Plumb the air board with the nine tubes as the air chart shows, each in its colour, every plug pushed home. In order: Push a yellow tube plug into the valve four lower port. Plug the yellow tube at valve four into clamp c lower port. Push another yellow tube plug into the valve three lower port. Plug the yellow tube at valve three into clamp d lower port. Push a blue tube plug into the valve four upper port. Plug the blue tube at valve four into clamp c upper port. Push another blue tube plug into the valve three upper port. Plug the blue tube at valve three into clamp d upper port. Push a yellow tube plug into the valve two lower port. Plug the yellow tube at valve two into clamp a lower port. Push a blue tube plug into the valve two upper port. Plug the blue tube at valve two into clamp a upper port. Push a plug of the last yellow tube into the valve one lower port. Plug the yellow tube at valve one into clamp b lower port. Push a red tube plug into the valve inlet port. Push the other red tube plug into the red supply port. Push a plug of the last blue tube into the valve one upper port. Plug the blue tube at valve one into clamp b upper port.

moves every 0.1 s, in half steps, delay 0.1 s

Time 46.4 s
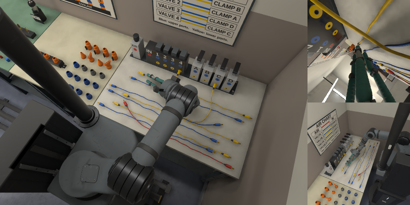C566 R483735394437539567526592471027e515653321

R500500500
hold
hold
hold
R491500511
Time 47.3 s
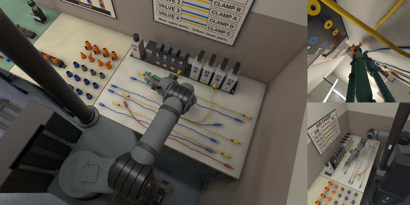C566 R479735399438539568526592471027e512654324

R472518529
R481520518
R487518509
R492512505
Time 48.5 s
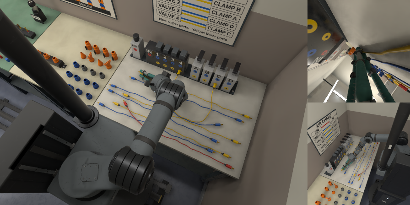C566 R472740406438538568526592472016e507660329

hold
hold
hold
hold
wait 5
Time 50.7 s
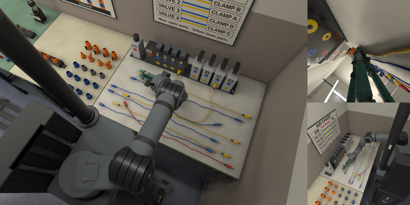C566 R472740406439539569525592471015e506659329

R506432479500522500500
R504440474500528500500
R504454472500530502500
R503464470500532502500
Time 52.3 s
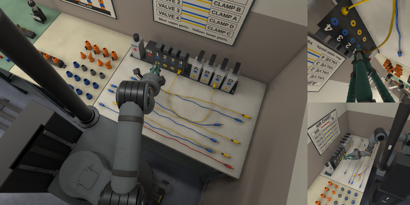C566 R494717400520540589490591461015e478631315

R553540481500536498500
R543548484500532500500
R531554489500526500500
R522546500500518500500
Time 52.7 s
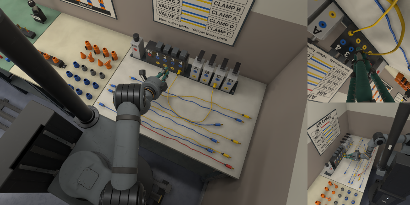C566 R505725397541541581481591464015e474639317

R513534511500508500500
R507518511
R502506504
R498500500500500500500
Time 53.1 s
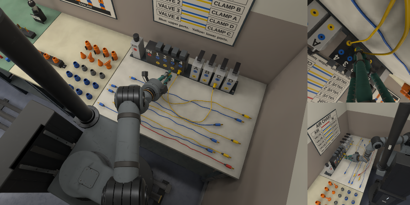C566 R508733398548541577478591465015e473647320

hold
hold
hold
hold
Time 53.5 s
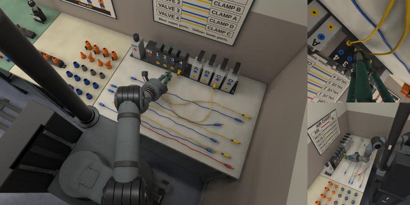C566 R508733398548541577478591465015e473647320

hold
hold
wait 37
R505498506500496498500
R507496509502492498500
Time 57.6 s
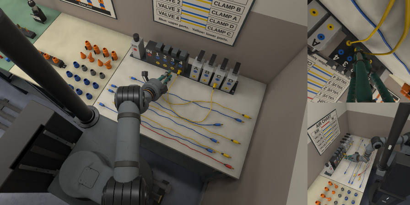C566 R508733398548541578478591465015e473647320

R509498511502492498500
R509498509502494500500
R505498512
R505500512
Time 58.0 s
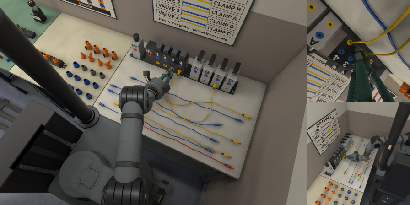C566 R510732401545540580481592466015e476648320

R505500514
R507500513
R509498515
R512498517
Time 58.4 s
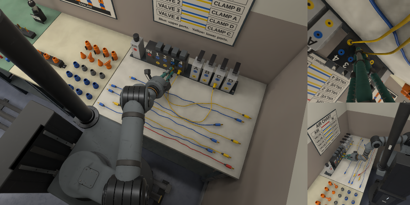C566 R511732403544540580481592465015e477648321

R510496517
R512496519
R512498521
hold
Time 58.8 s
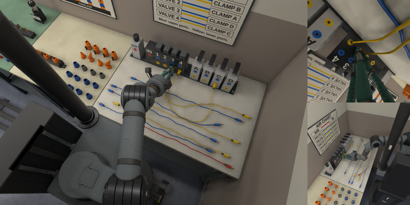C566 R511732405544541580480591464015e478648322

R507498509
R504498504
R502500500
R500500496
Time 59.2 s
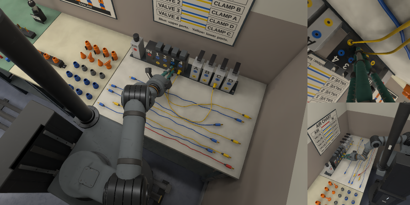C566 R511732405544540580480592465015e478648322

R497500494
hold
hold
hold
hold
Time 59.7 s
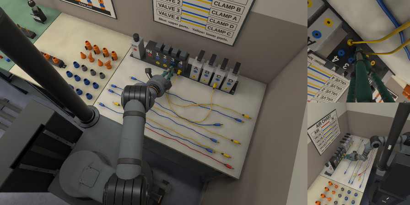C566 R511732405544539581481592466015e478649321

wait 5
R500500496500500500514
R500500496500500500512
R500500498
hold
hold
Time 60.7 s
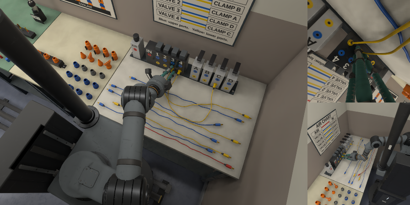C566 R511732404544539581481592466027e478649321

hold
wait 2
R495484490500502500500
R494466478500506500500
R505454459500514500500
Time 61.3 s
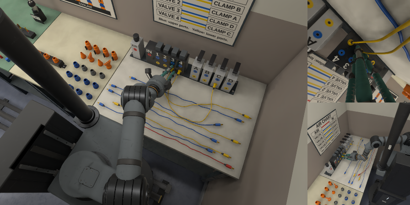C566 R511731404545539580481592466027e477648321

R523452444500524498500
R553466437500532498500
R575486435500536500500e508482497
R587496434500538500500
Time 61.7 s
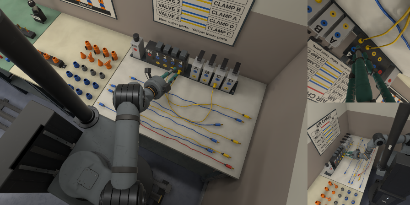C566 R516722393557539572476592469027e474638317

R589498434500538500500
R590498430500540498500
R588498430500540498500
R586500432500538500500
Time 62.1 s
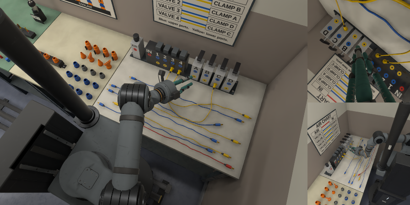C566 R535721379574539554468592477027e479638316

R586504432500538500500
R588504430500538500500
R586504432500536500500
R586506432498536498500
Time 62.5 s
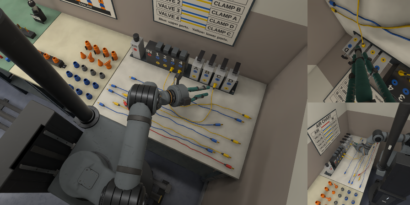C566 R554722364586540531463592487027e486639316

R584508432498536498500
R584510432500534500500
R581514437502532500500
R570530448500530500500
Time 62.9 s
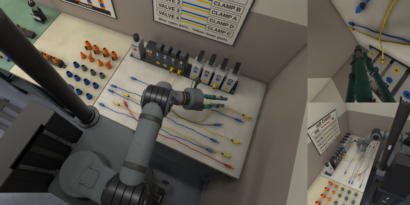C566 R573723350592539507461592496027e497643316

R557546463500524500500
R536546481500516498500
R519538492500508498500
R504520500500502500500
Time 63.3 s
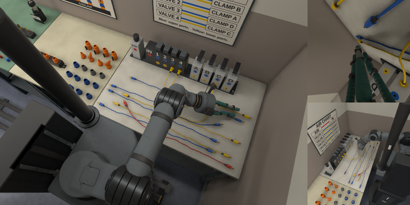C566 R586732341591539490461592504027e506653318

R500506500
hold
R500500500500500500500
hold
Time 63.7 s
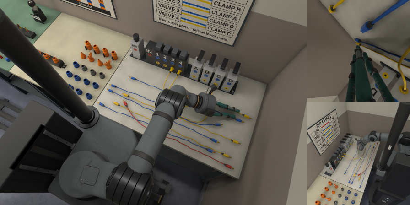C566 R587734341591539489461592504027e506656319

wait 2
R514502501
R530502499500500498500
R548504498
R558504497502500498500
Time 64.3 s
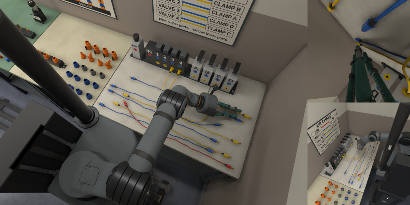C566 R590734341591539488462592504027e508657319

R552510494
R537520491
R523520492
R513518493
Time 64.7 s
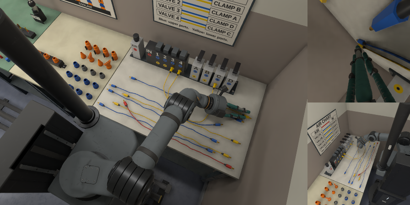C566 R601737340592538488462593505027e514663318

R506514495
R502510498500500500473
R500510498
R500512498
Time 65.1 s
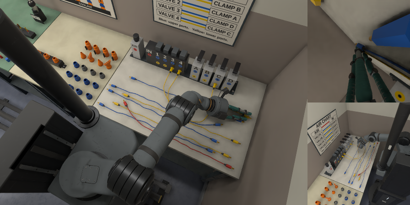C566 R603740339592538488463593505026e515666317

R500510500
hold
hold
hold
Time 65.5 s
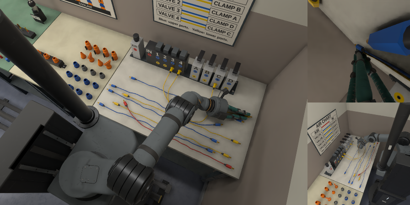C566 R603741339592537488463593505016e515667317

hold
hold
hold
hold
